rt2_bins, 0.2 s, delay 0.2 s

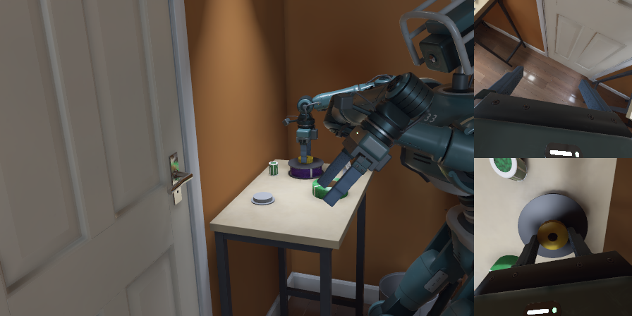R 358 -609 68, 1 1 -100, -33 -94 -1, 57. L 416 441 371, 66 8 -74, -4 -99 -14, 110. Base. Camera 530 1272 719, 5 -95 -32, -100 -3 -6

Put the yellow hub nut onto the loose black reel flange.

0 128 128 128 128 129 48 146 128 128 128 128 128 128 0 128 128 128
